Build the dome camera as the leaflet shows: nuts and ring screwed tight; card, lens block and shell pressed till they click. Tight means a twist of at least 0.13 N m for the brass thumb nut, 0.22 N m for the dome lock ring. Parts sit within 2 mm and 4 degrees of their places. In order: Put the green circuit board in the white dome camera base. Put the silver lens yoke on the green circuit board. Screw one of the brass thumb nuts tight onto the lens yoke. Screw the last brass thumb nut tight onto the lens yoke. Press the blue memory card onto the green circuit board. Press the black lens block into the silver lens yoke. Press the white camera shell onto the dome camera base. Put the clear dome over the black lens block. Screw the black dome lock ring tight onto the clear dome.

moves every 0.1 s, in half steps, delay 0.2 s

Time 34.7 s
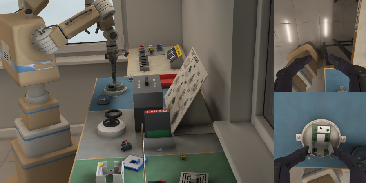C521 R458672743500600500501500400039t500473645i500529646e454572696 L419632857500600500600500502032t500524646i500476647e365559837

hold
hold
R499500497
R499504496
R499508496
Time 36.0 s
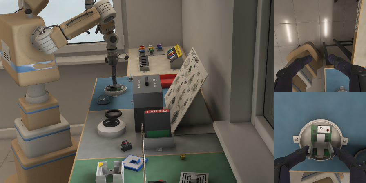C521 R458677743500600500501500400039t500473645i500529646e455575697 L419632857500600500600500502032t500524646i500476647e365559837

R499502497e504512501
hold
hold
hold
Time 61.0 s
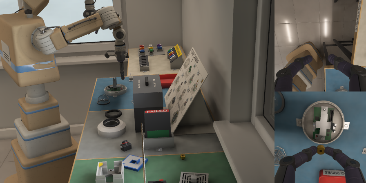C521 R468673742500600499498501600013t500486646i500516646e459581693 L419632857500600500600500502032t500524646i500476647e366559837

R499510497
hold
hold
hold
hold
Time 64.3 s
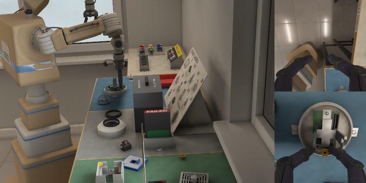C521 R466682739500600500498500600029t500481646i500527648e461589691 L419632857500600500600500502032t500524646i500476647e365559837

R515498557t500499500i500491497
R465496550t500498500i500497500
R436496515i500500501
R448498466
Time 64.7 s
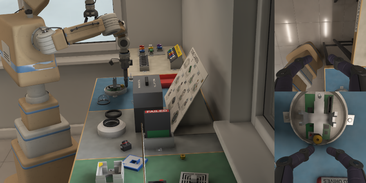C521 R473682746500600500499500600023t500480646i500520645e459590697 L419632857500600500600500502032t500524646i500476647e365559837

R475500441t500506499e516496444
R529498448t500504499e512496456
R560498483e501500498
R553500525
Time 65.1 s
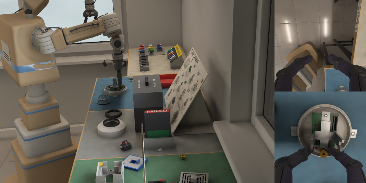C521 R465682740500600500498500600029t500478646i500524647e461589692 L418632857500600500600500502032t500524646i500476647e365559837

R515500557i500492499
R466496548i500498500
R436496515
R448498466t500499500
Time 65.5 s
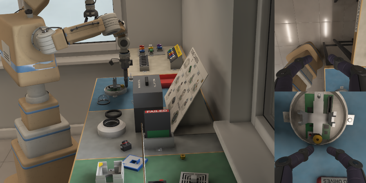C521 R473683746500600500499500600025t500479646i500520647e459590697 L419632857500600500600500502032t500524646i500476647e366559837

R472500443t500505499
R528498450
R560498482
R553500525
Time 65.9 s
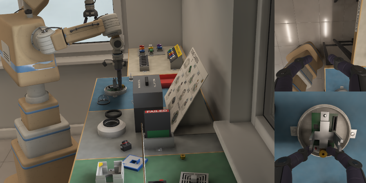C521 R465682740500600500498500600029t500478646i500523647e461590692 L418632857500600500600500502032t500524646i500476647e365559837

R513500557i500493498
R465496550i500498499
R437496513e498496508
R450496465e508490469
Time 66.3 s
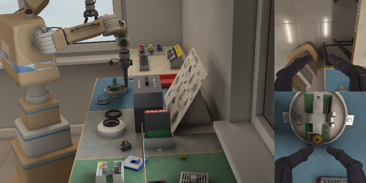C521 R473683746500600500499500600026t500478646i500521647e460591697 L419632857500600500600500502032t500524646i500476647e366559837

R475500441t500506499
R528498450
R559498485
R553500525
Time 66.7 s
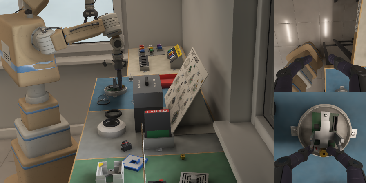C521 R465682740500600500498500600029t500478646i500524647e461589692 L418632857500600500600500502032t500524646i500476647e365559837

R515500557i500493499
R466496548i500498500
R437496513
R448498465
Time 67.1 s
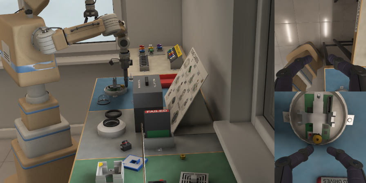C521 R473682746500600500499500600025t500479646i500521646e459590697 L419632857500600500600500502032t500524646i500476647e366559837

R475502441
R528500450
R560498483
R553500525
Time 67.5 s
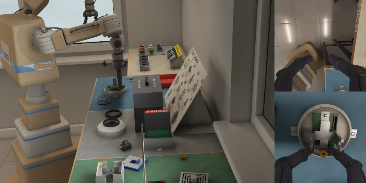C521 R465682740500600500498500600029t500478646i500524647e461590692 L418632857500600500600500502032t500524646i500476647e365559837

R513500559i500494499
R465496550i500498500e484500551
R437496513e498494508
R448496465e512496464
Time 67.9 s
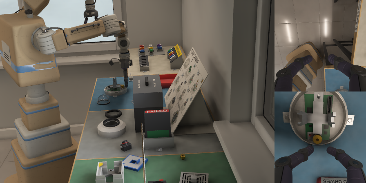C521 R473683746500600500499500600026t500479646i500521647e460591697 L419632857500600500600500502032t500524646i500476647e366559837

R477500442e515498446
R528500450e511500459
R560498483
R553500525
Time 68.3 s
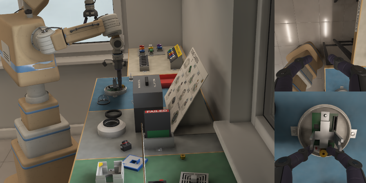C521 R465682740500600500498500600028t500478646i500523647e461590692 L418632857500600500600500502032t500524646i500476647e365559837

R513500557i500494498
R466496548i500498499
R437496513
R450498465i500501500
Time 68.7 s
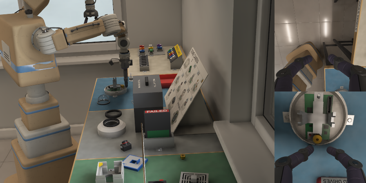C521 R473682746500600500499500600025t500479646i500521647e460591697 L419632857500600500600500502032t500524646i500476647e366559837

R475502441
R528500450
R559498485
R551500525i500494499
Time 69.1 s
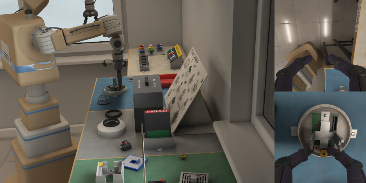C521 R466682740500600500498500600028t500478646i500523647e461591692 L418632857500600500600500502032t500524646i500476647e365559837

R513500557
R466496548i500498500e484498550
R437496513
R450496465
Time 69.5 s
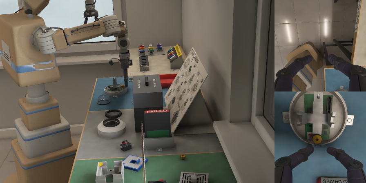C521 R473683746500600500499500600026t500479646i500521646e460592697 L419632857500600500600500502032t500524646i500476647e366559837

R477502440
R528502450
R560498483
R551500525
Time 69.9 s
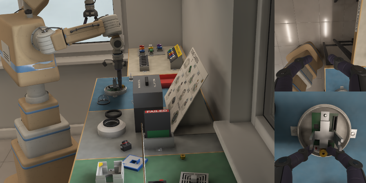C521 R466682740500600500498500600028t500478646i500523647e461591692 L418632857500600500600500502032t500524646i500476647e365559837

R513500557i500494499
R465496550i500498500
R437496513
R450498465
